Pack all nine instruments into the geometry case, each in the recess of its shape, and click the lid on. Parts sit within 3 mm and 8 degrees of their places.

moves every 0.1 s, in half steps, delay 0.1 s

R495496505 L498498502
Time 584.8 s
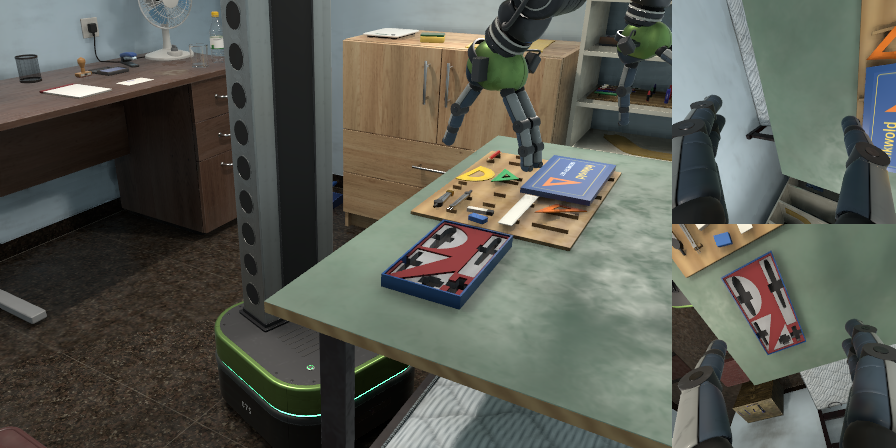C525 R556571469500600500564500424126t500425646i512574647m488574647e510485514 L643569520531588463443548567126t500575645i512426647m488426647e579506595

B502497496
B508490485
B515480471
B522470457
B527461445
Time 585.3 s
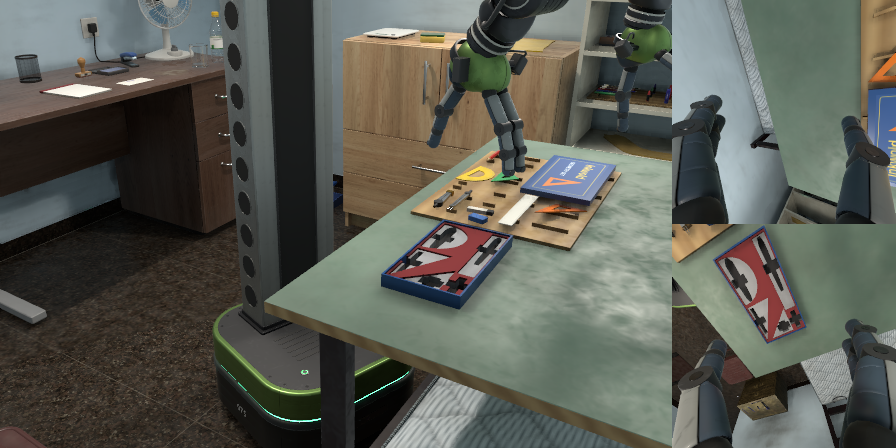C525 R541571456499600499558500419126t500425646i512574647m488574647e499484502 L632569499527588460449548571126t500575645i512426647m488426647e575506577

B531455436
B534451430
B535449428
B534449428
B532452432
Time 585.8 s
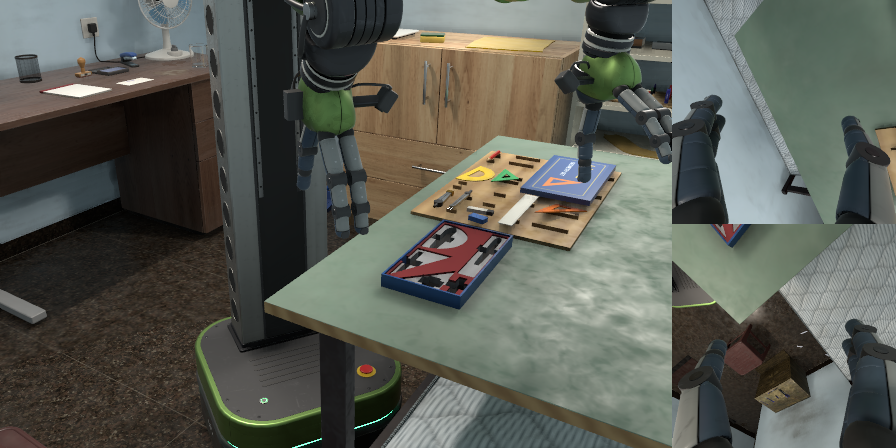C525 R485572414500600500535501406126t500425646i512574647m488574647e457485473 L584569433517588455469548582126t500575645i512426647m488426647e549506526

B529457438
B525464448
B520473460
B513483474
B506492488
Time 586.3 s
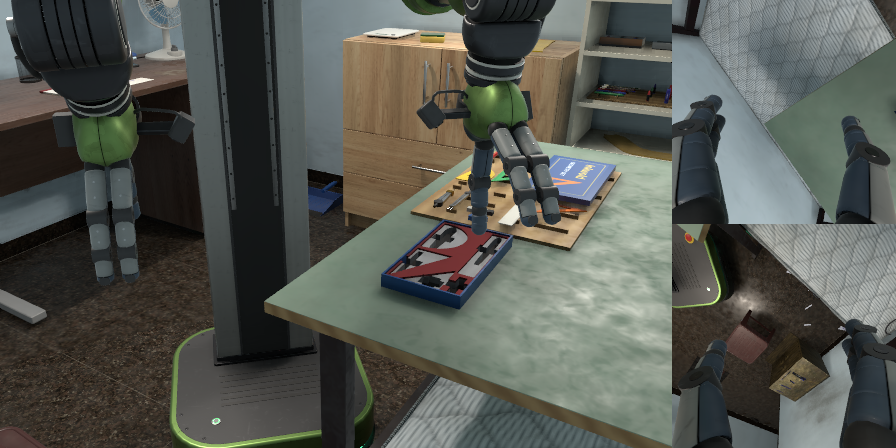C525 R440572396501600501518501402126t500425646i512574647m488574647e424485459 L541569398509588453485547587126t500575645i512426647m488426647e524507495

hold
hold
hold
hold
hold
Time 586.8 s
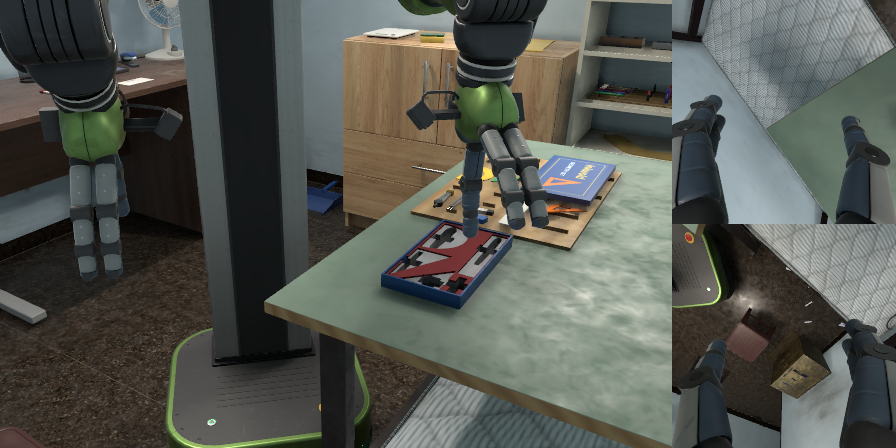C525 R441571398500600500518500402126t500425646i512574647m488574647e424484459 L542569398508588453485548586126t500575645i512426647m488426647e524506494

hold
hold
hold
hold
hold
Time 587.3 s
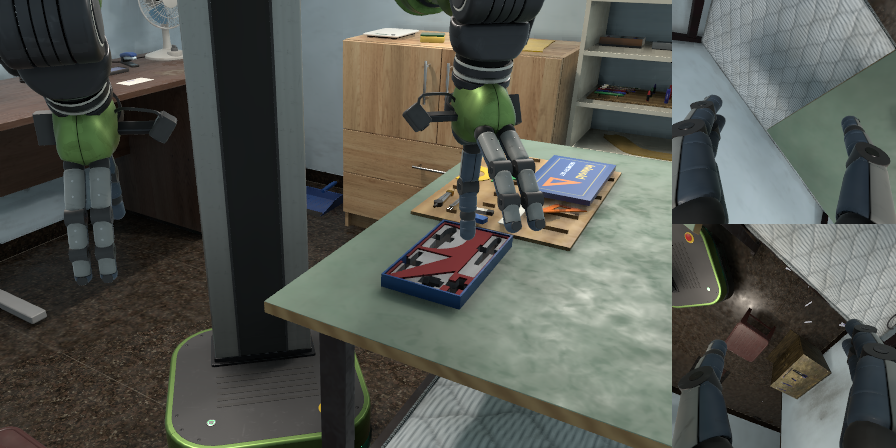C525 R440571397500600500518500402126t500425646i512574647m488574647e424484459 L541569398508588453485548587126t500575645i512426647m488426647e524506494

hold
hold
hold
hold
hold
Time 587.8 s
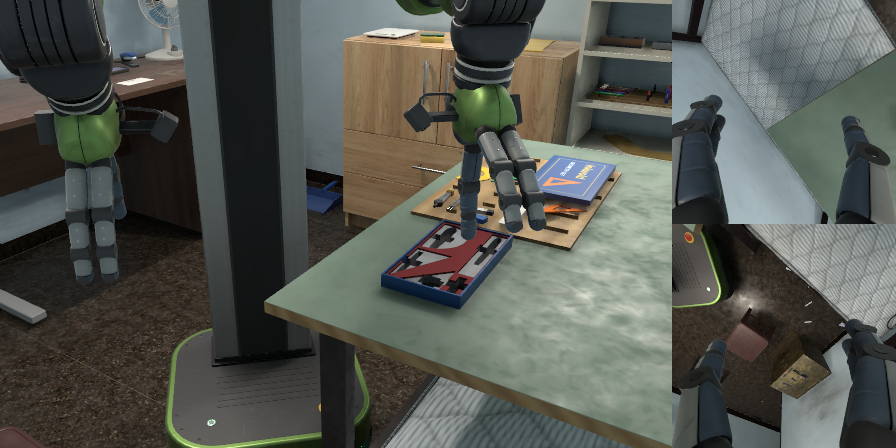C525 R440571397500600500518500402126t500425646i512574647m488574647e424484459 L541569398508588453485548587126t500575645i512426647m488426647e524506494

hold
hold
hold
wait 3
L510512549503476513500t500492500i500508500m500508500
L519528596507452526500t500488500i500512500m500512500
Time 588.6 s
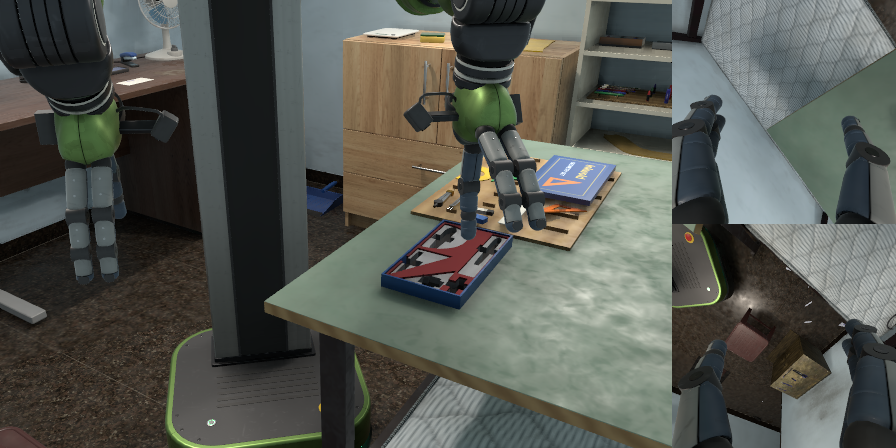C525 R440571397500600500518500402126t500425646i512574647m488574647e424484459 L541569399508588454481547586126t500573646i512428647m488428647e524507496

L527542632509434535500t500489500i500511500m500511500
L530542639509428537500t500489500i500511500m500511500
L530544639509426535500t500489500i500511500m500511500
L528544639509426533500t500489500i500511500m500511500
L528544639510426531500t500489500i500511500m500511500
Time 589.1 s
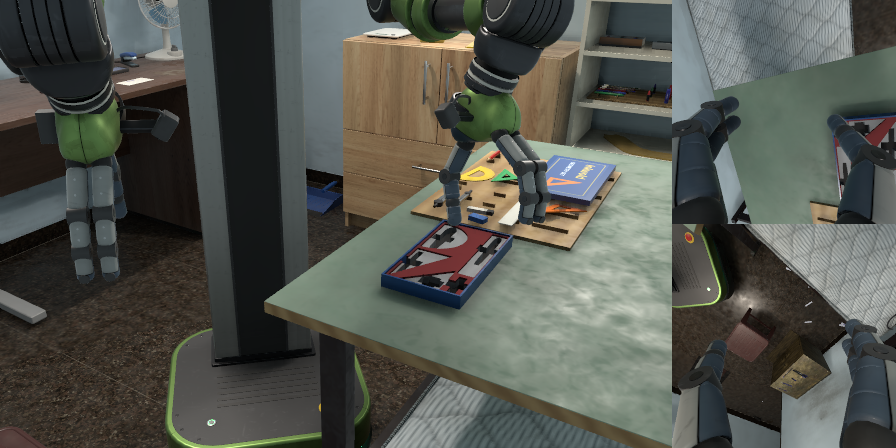C525 R440571397500600500518500402126t500425646i512574647m488574647e424484459 L548579428507593464429530564090t500555646i512447647m488447647e526522519

L528544637510426531500t500489498i500511497m500511497
L528544637512424529500t500489494i500511493m500511493
L528544639513424527500t500488488i500513487m500513487
L526544638512422523500t500488486i500512487m500512487
L526544638512422521500t500489490i500511491m500511491
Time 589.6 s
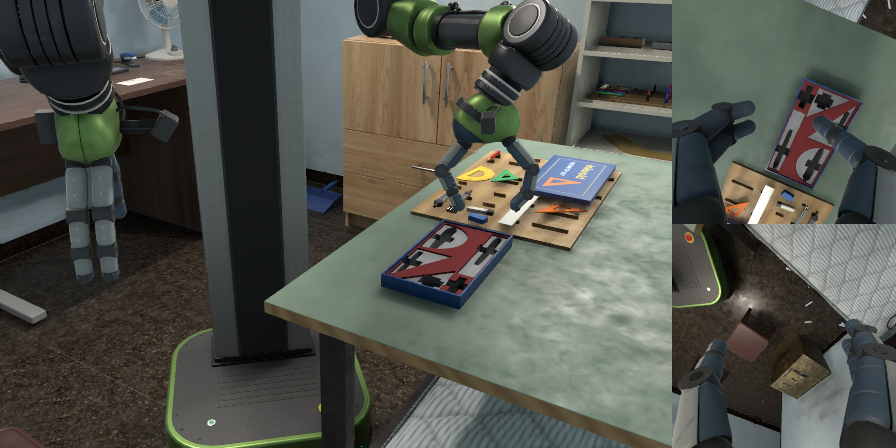C525 R440571397500600500518500402126t500425646i512574647m488574647e424484458 L554589459504597475401508515052t500536635i512467635m488467635e522529542

L527544636512422519500t500489494i500510495m500510495
L528544637513422517500t500490498i500509499m500509499
L528544637513422515500t500488499i500513499m500513499
L528544637514422513500t500498499i500502499m500502499
L528544637514420511500t500493497i500505498m500505498
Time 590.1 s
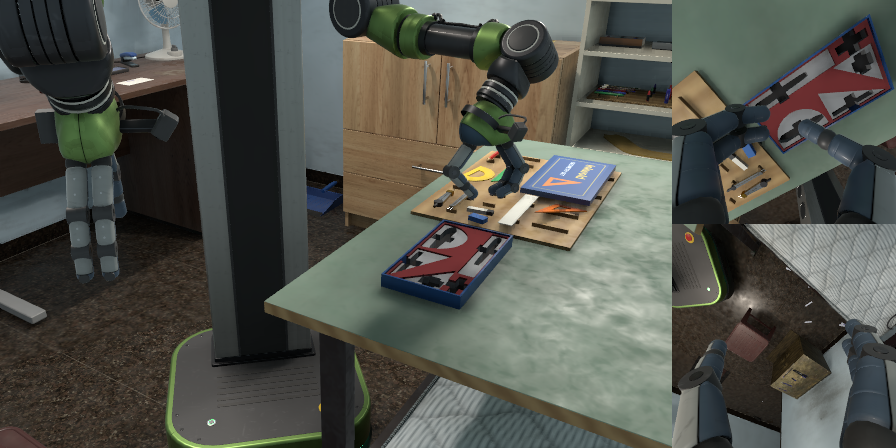C525 R440571397500600500518500402126t500425646i512574647m488574647e424484458 L561599489502599487410496457023t500521629i512481630m488481630e510531559

L527544634514422509500t500497500i500502500m500502500
L526542630515426507500t500493498i500505499m500505499
L525538624513434505500t500499501i500502501m500502501
L521534613512446502500t500497499i500502499m500502499
L520530598510458500500t500493497i500506498m500506498
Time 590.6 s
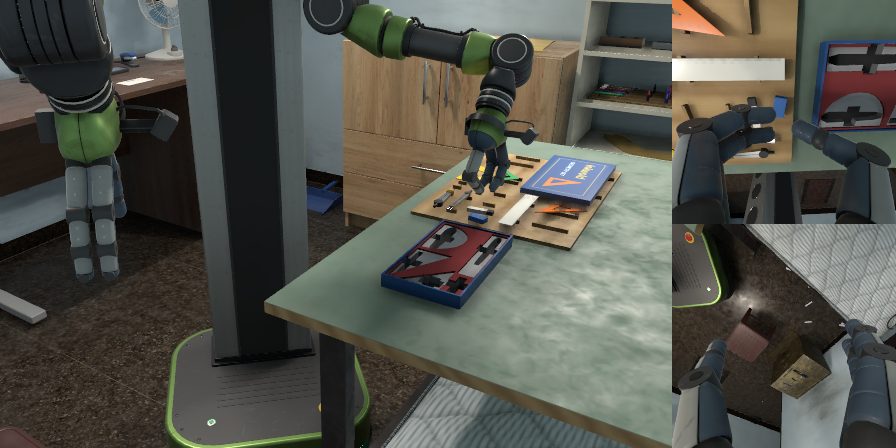C525 R440571397500600500518500402126t500425646i512574647m488574647e424484458 L567608516499600496445497417015t500516628i512484630m488484630e498530562

L513520564508476500500t500499500i500501500m500501500
L508510532t500497499i500503500m500503500
L502502511502498498500t500504503i500498502m500498502
hold
hold
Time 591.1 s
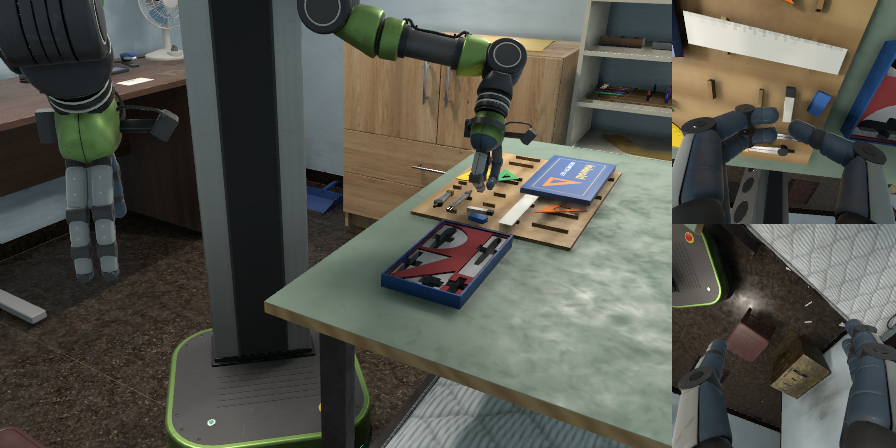C525 R440571397500600500518500402126t500425646i512574647m488574647e424484458 L568611524500600500454499411010t500514628i512486630m488486630e497530561

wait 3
L500498502
hold
hold
L498502500
L499506496500502500500
L497516493
L497524493500504500500
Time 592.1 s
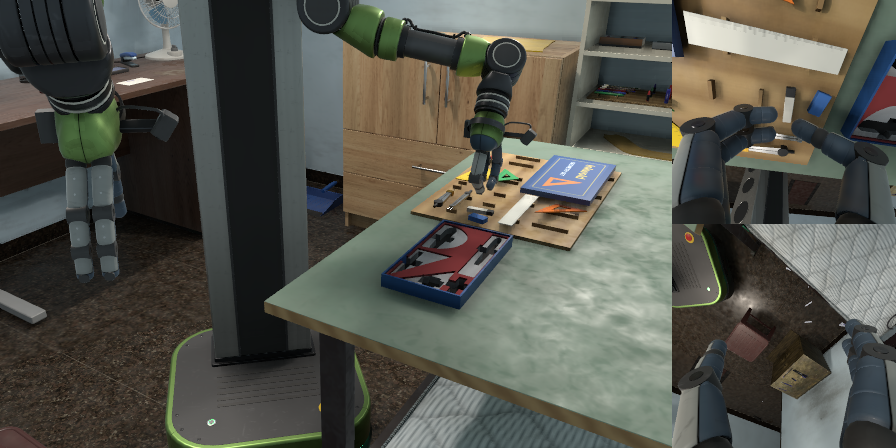C525 R440571397500600500518500402126t500425646i512574647m488574647e424484458 L568611524500600500454500411014t500516629i512485631m488485631e497530561

L497534495
L498538498
L500534500
L500524502
L500514502
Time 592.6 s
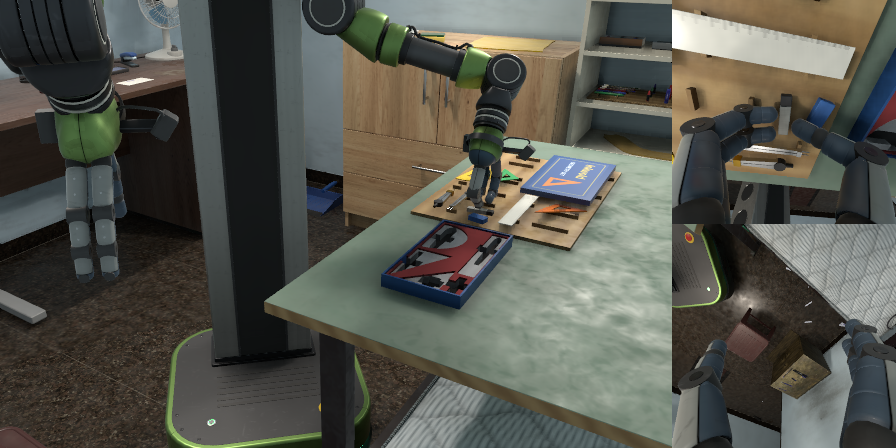C525 R440571397500600500518500402126t500425646i512574647m488574647e424484458 L568618523500600500453500412014t500516629i512485631m488485631e500530561

hold
hold
hold
Lt500496500i500504500m500504500
Lt500495500i500505500m500505500
Lt500495500i500505500m500505500
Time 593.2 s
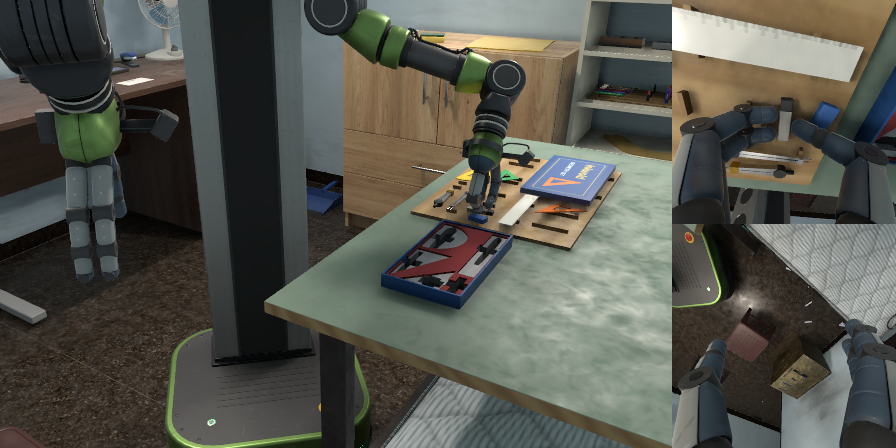C525 R440571397500600500518500402126t500425646i512574647m488574647e424484458 L568620523500600500453500412012t500515629i512486631m488486631e500530560

Lt500495500i500505500m500505500
Lt500499500i500501500m500501500
Lt500499499i500501499m500501499
Lt500498498i500502498m500502498
L500498502t500497498i500503498m500503498
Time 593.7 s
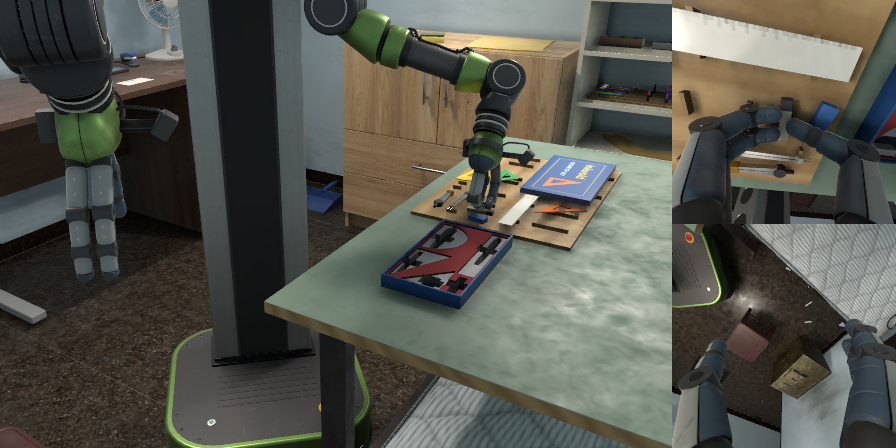C525 R440571397500600500518500402126t500425646i512574647m488574647e424484458 L568620523500600500453500412003t500511629i512490631m488490631e500530561

L500492502t500496498i500504498m500504498
L500480502t500495498
L498472502i500504498m500504498
L498476502t500495497
hold
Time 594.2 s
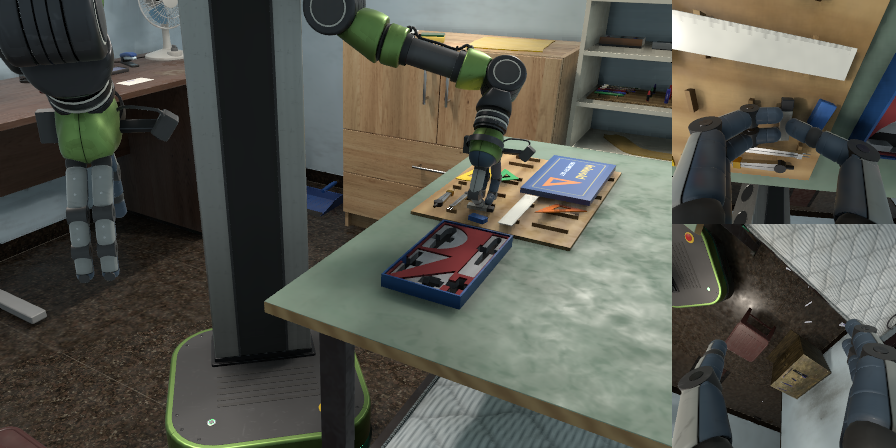C525 R440571397500600500518500402126t500425646i512574647m488574647e424484458 L568616523500600500453500412003t500510629i512490630m488490630e499530561

hold
hold
hold
L492476472500512500500
L480454441500526498500
L470448410501548496500
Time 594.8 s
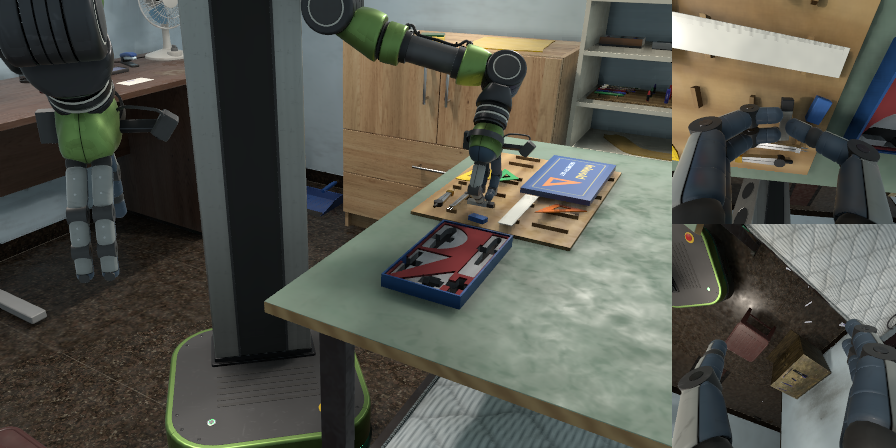C525 R440571397500600500518500402126t500425646i512574647m488574647e424484458 L567614520500600500449500414002t500510629i512490630m488490630e499530562

L463460394501564496500
L460476377501582496500
L457488366503594496500
L454496360505602497500
L453498355505606497500
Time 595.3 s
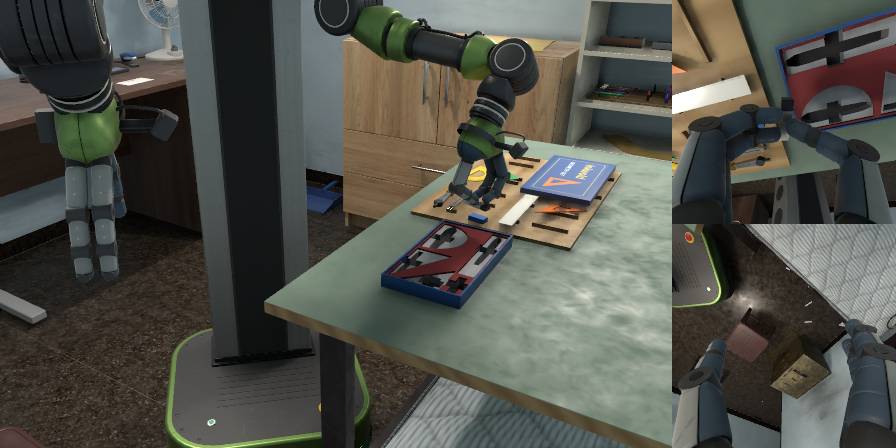C525 R440571397500600500518500402126t500425646i512574647m488574647e424484458 L559607495504600501412505453002t500510629i512490630m488490630e512531558

L453498355505606497500
L452498357507604497500
L455504366507594497500
L458514377507582497500
L463528392506564499500
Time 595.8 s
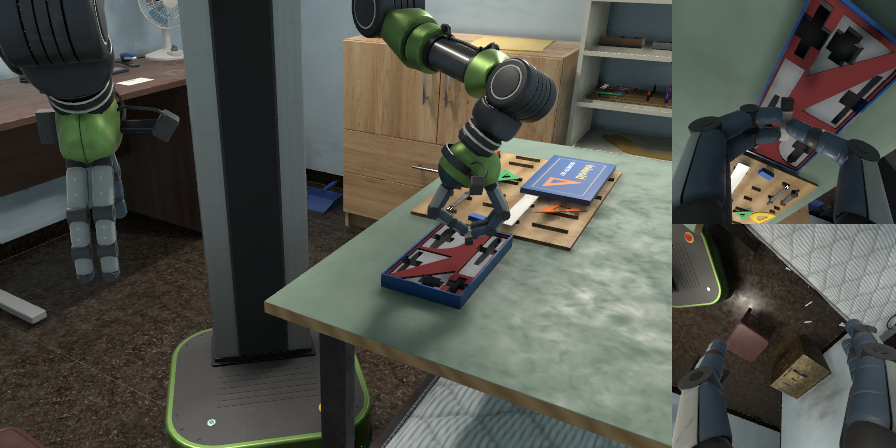C525 R440571397500600500518500402126t500425646i512574647m488574647e424484458 L550608465509600502404508527003t500510629i512490630m488490630e525526530

L469536412504548499500
L479528444502528500500
hold
hold
hold
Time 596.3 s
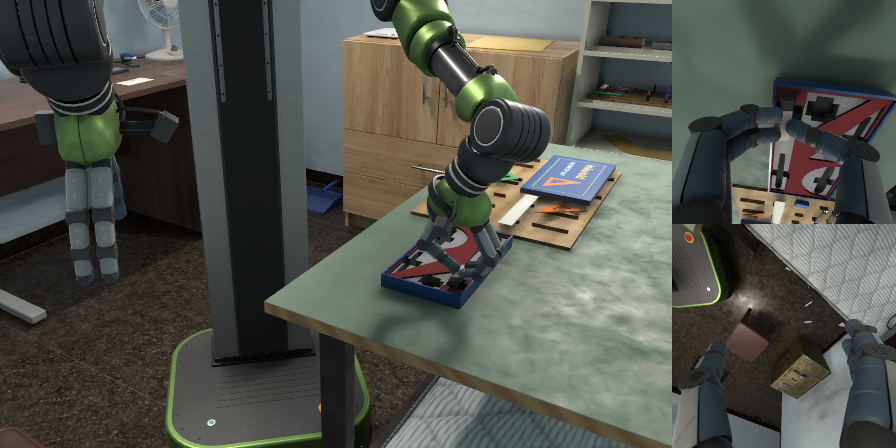C525 R440572397500600500518500402126t500425646i512574647m488574647e424484459 L545614450510599502415507553003t500510629i512490630m488490630e528519513

hold
hold
hold
L498506502504500501500
L495514503506500501500
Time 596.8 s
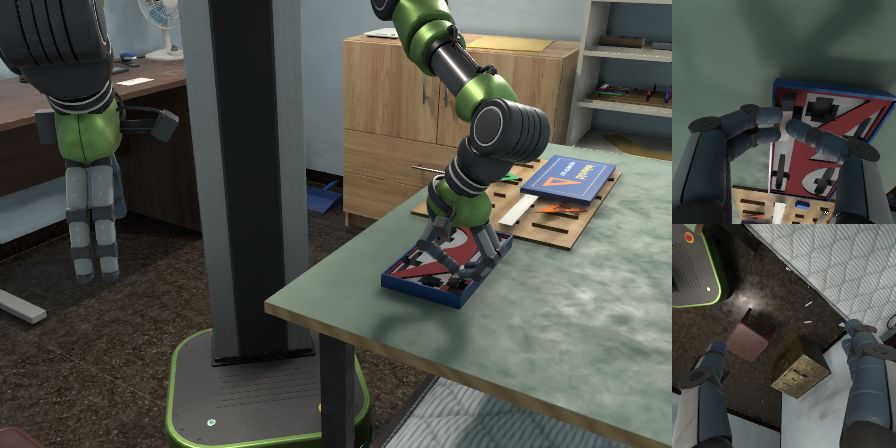C525 R440571397500600500518500402126t500425646i512574647m488574647e424484459 L545614450510599502415507553003t500510629i512490630m488490630e528518513

L497514504
L497510504t500494496i500503499m500503499
L498504502
L496500501
L497502504496500509500
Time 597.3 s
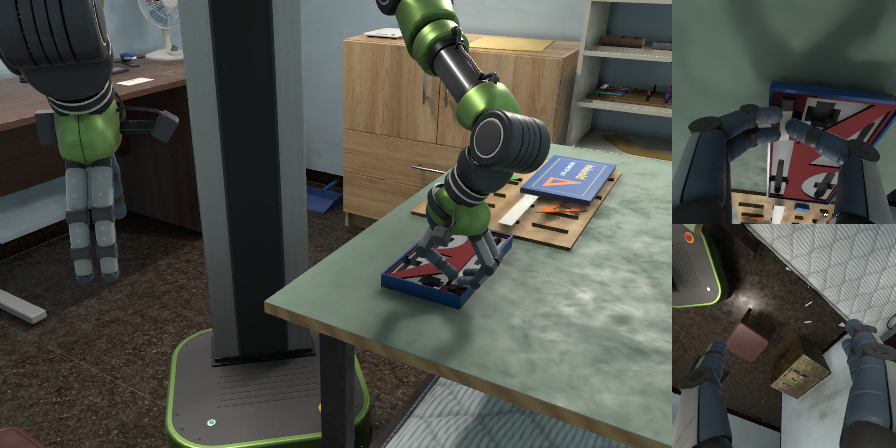C525 R440571397500600500518500402126t500425646i512574647m488574647e424484459 L545617450509599504415506553003t500510629i512490631m488490631e529516509

L499504504492500517500
L501504504493500515500
L502500502496500509500
hold
hold
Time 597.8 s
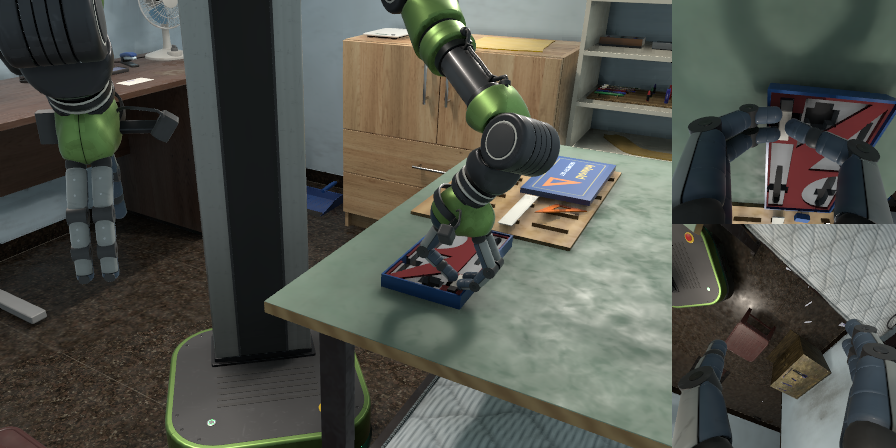C525 R440571397500600500518500402126t500425646i512574647m488574647e424484459 L544618450501600501415500553003t500510628i512490631m488490631e532515509

hold
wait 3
Lt500495497i500505498m500505498
L497496504
hold
hold
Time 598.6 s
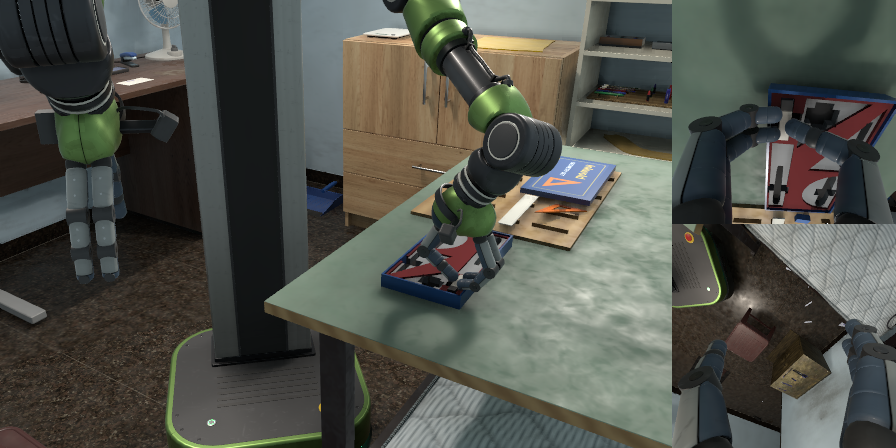C525 R440571397500600500518500402126t500425646i512574647m488574647e424484459 L544618450501600501415500553003t500510629i512490631m488490631e532515509

L499498504
hold
Lt500498499i500502499m500502499
Lt500499500i500501500m500501500
Lt500502500i500498500m500498500
Lt500503500i500497500m500497500
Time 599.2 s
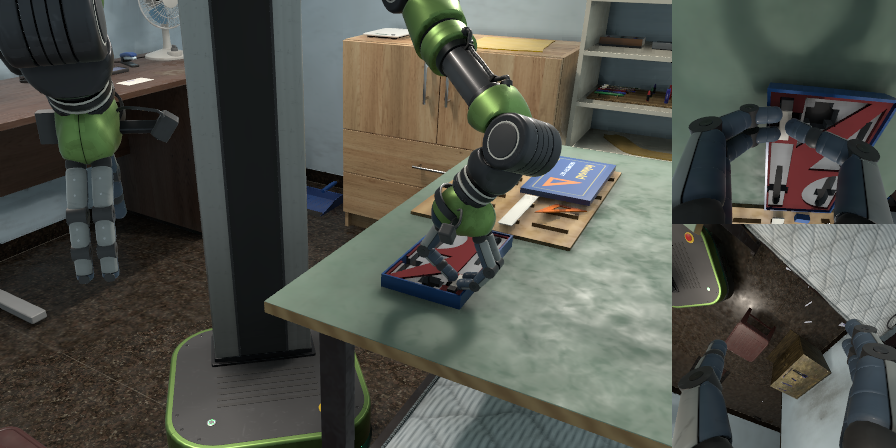C525 R440571397500600500518500402126t500425646i512574647m488574647e424484459 L544618450501600501415500553003t500510629i512490631m488490632e532515509

Lm500496500
Lm500498500
L499490506
L501474513
L508458532
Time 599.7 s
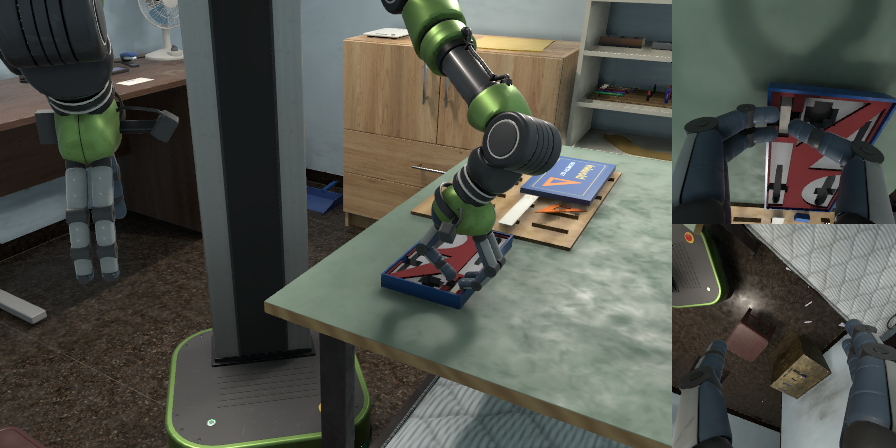C525 R440571397500600500518500402126t500425646i512574647m488574647e424484459 L545616451501600501415500553008t500513629i512487631m488487631e531517511

L515448554t500501500i500500499m500500499
L524452581498500498500
L531462605495500493500t500501501
L535476626493500486500
L540488641490500481500
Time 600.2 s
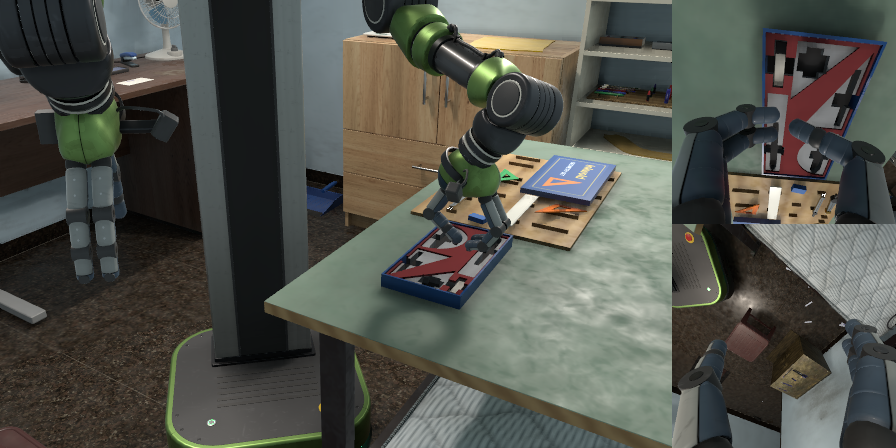C525 R440571397500600500518500402126t500425646i512574647m488574647e424484459 L550607468504600498415505553009t500514629i512487630m488487631e524527534

L542494648490500481500
L544498650491500484500
L544500650494502489500
L544500650496502491500
L546500649
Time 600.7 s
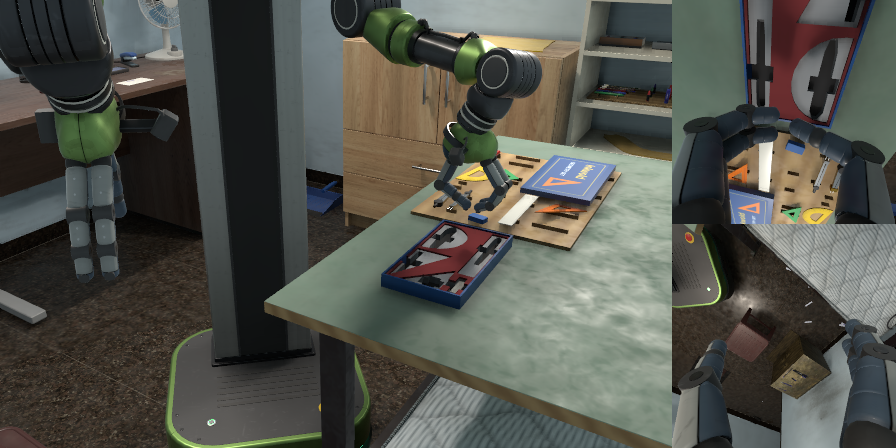C525 R440571397500600500518500402126t500425646i512574647m488574647e424484458 L560607499514599491417517553010t500514630i512487630m488487631e511531559

L546500649499500496500
L546500651
L546500651502500498500
L546500651506500501500
L546500649507500504500
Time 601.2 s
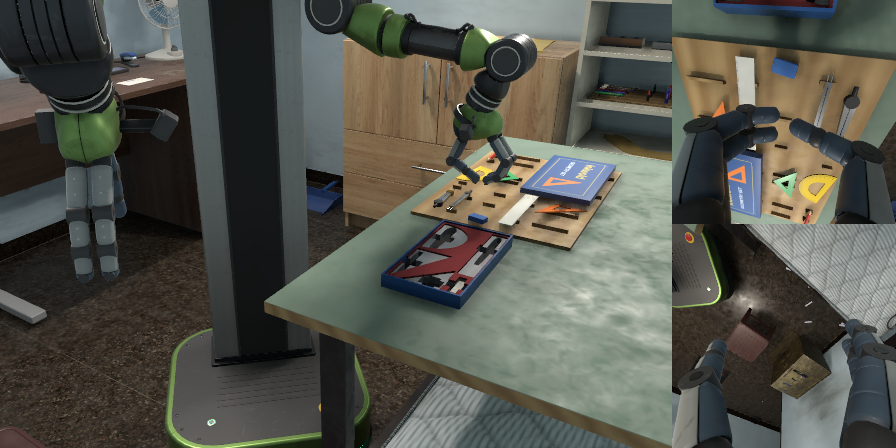C525 R440571397500600500518500402126t500425646i512574647m488574647e424484458 L571606531515598490417518553010t500514630i512487630m488487631e500530563

L546502651509500508500
L548502651508500510500
L550500650510500512500
L548500649513500515500
L548500649513500515500
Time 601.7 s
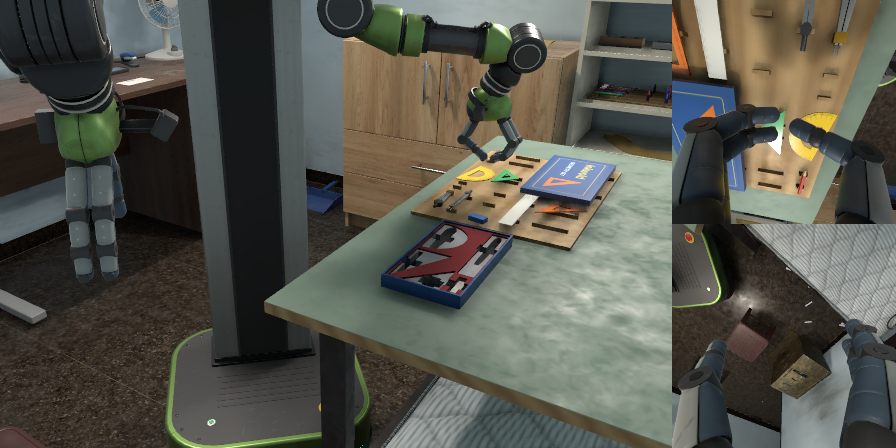C525 R440571397500600500518500402126t500425646i512574647m488574647e424484458 L581607563507600494416509554010t500514630i512487630m488487631e508531557

L548500651511500515500
L545502646508500510500
L543508638
L538518622
L533530607
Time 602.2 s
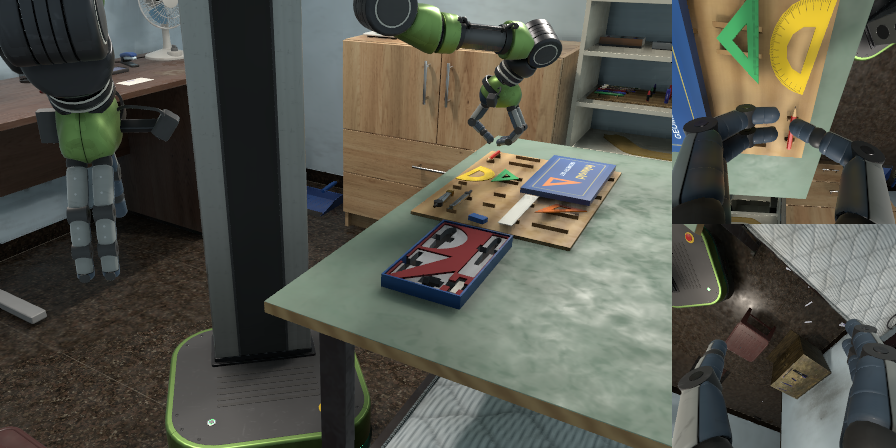C525 R440571398500600500518500402126t500425646i512574647m488574647e424484458 L590608591500600499416501554010t500514630i512487630m488487631e523530559

L522530580
L512520548
hold
hold
hold
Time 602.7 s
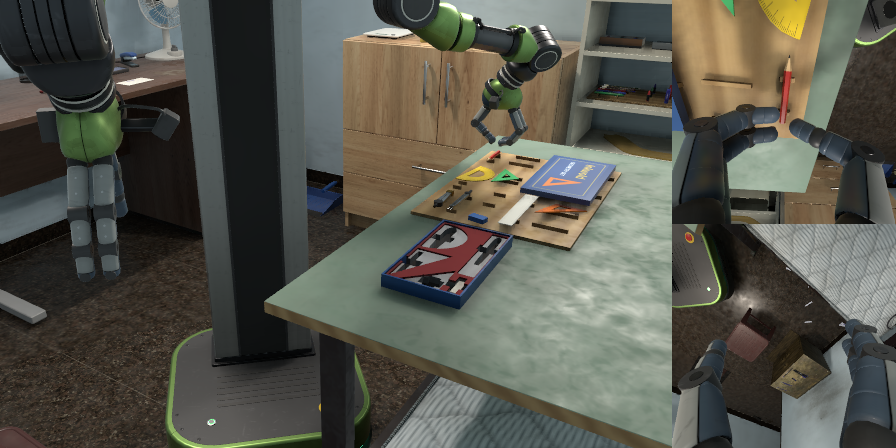C525 R440571398500600500518500402126t500425646i512574647m488574647e424484458 L594612604500600500416500554010t500514630i512487630m488487631e533528565

hold
hold
hold
L498500502
L498500500
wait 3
L498518502t500501500i500499500m500499500
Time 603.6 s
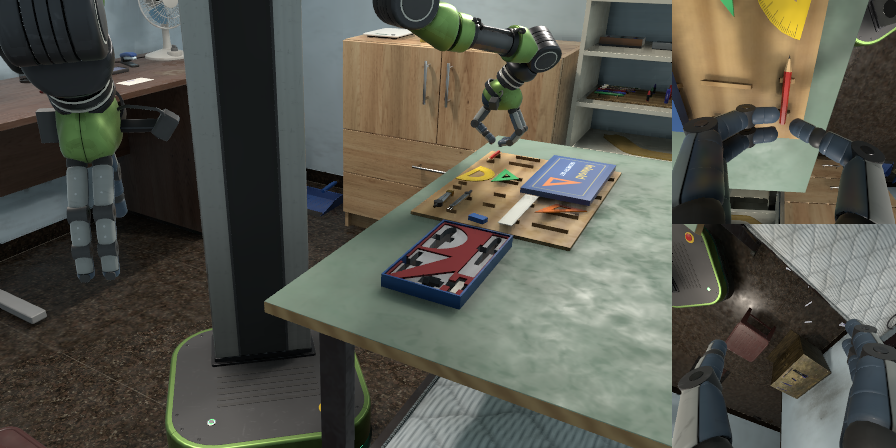C525 R440571398500600500518500402126t500425646i512574647m488574647e424484458 L594613603500600500416500554010t500514630i512487630m488487631e533528565

L498532500
L498536500
L500524500
L500512502
L498504502
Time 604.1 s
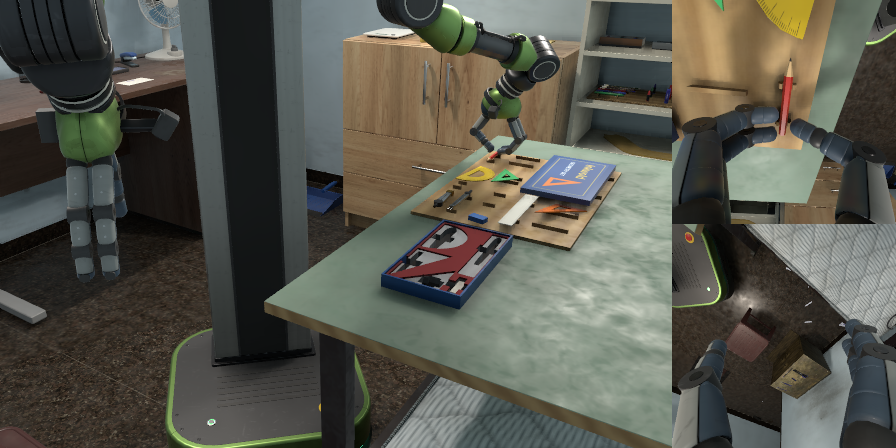C525 R440571398500600500518500402126t500425646i512574647m488574647e424484458 L594618603500600500416500554011t500515630i512486630m488486631e535528566

hold
hold
Lt500495500i500505500m500505500
hold
Lt500495500i500505500m500501500
Lt500495500i500505500m500499499
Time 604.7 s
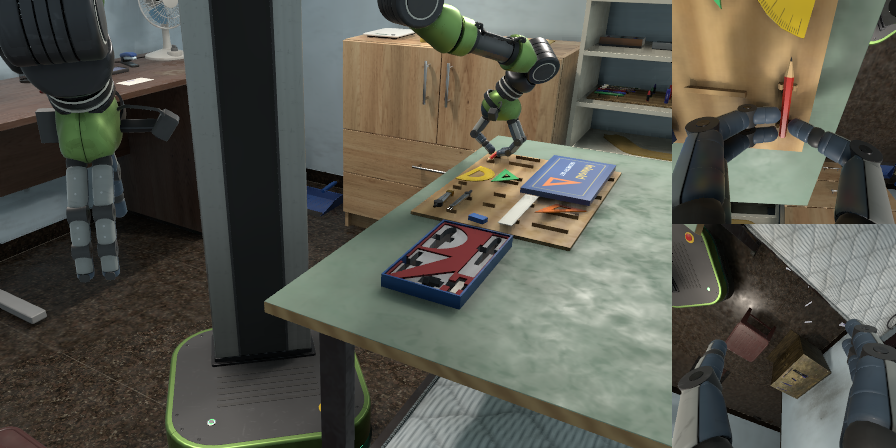C525 R440571397500600500518500402126t500425646i512574647m488574647e424484458 L594618603500600500416500554005t500511630i512490631m488488631e535528566

Lt500499499i500505500m500499499
L498500502t500498499i500501500m500503499
Lt500497497i500502497m500505498
Lt500495496i500503496m500506498
L498498502t500494496i500504497
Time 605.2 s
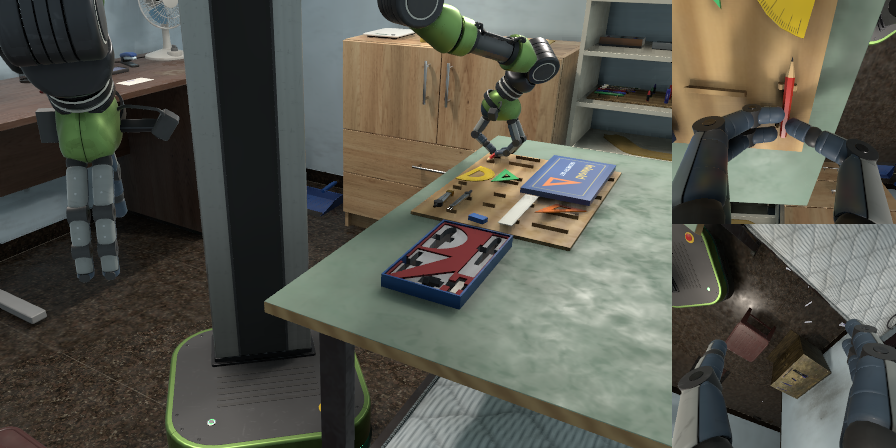C525 R440571398500600500518500402126t500425646i512574647m488574647e424484458 L594619603500600500416500554003t500510630i512492631m488487631e535528566

L498496502i500503498
L498486502i500502499
L498474502
L500470502
L498480502t500497499i500505497
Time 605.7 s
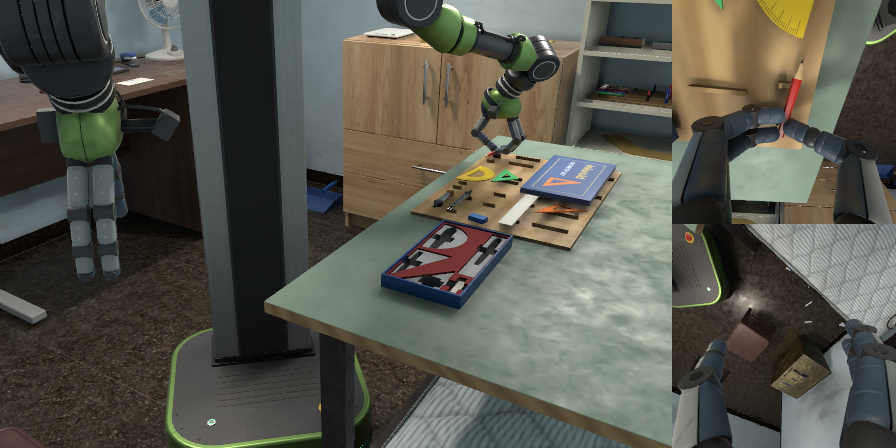C525 R440571398500600500518500402126t500425646i512574647m488574647e424484458 L594616603500600500416500554000t500507628i512492631m488490630e534528565

hold
hold
Li500506497
hold
L493488486
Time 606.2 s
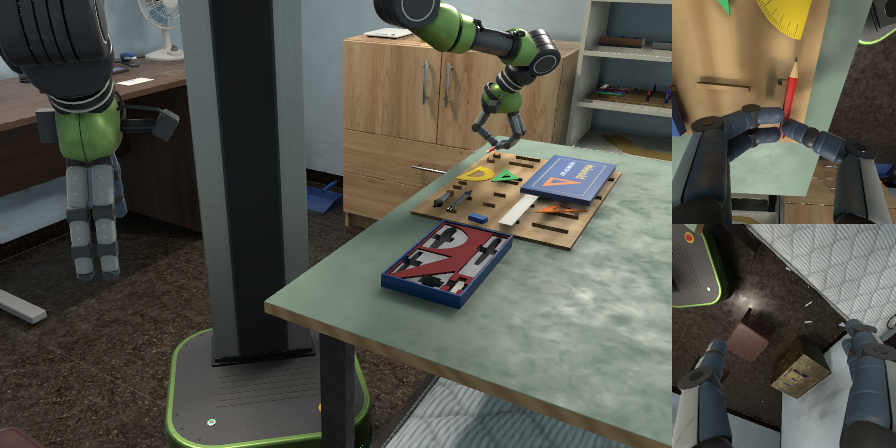C525 R440571398500600500518500402126t500425646i512574647m488574647e424484458 L594614603500600500416500554000t500507628i512492631m488490630e533528565

L480468459
L464458429502500498500
L452460406504500499500
L443472390505498497500
L438484377503498496500t500498500i500506496
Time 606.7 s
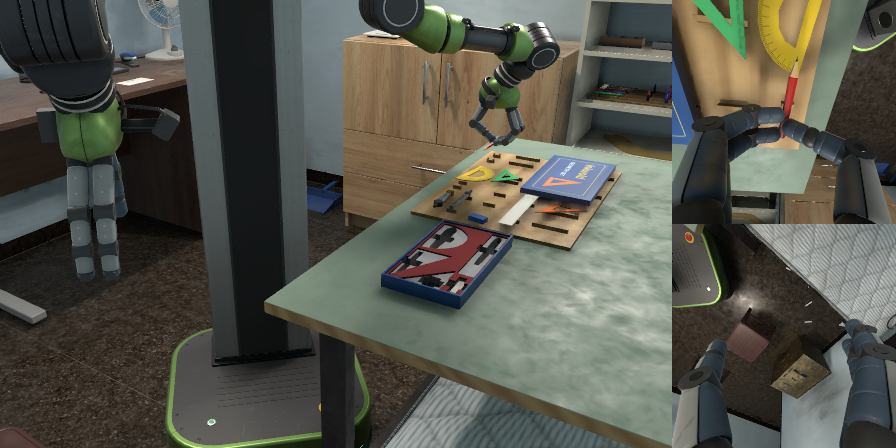C525 R440571398500600500518500402126t500425646i512574647m488574647e424484458 L589609593500600501416500554000t500507628i512492631m488490630e524530560

L433494370500498492500
L430498367497498487500
L428500366495498483500
L428500364494500482500
L430500365495500483500
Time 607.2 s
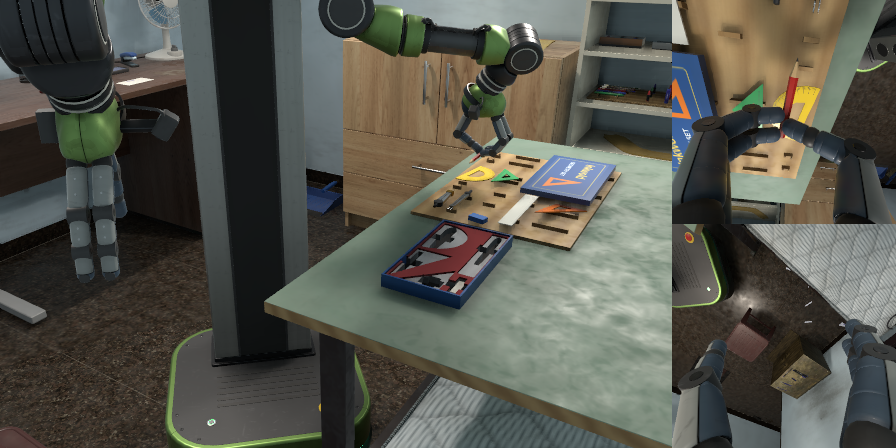C525 R440571397500600500518500402126t500425646i512574647m488574647e424484458 L576607565508600503415505553000t500507628i512492631m488490630e502530557

L430500365495500485500
L430500365497498487500i500507495
L432500365496498489500
L433500363498498491500
L431500363499500494500
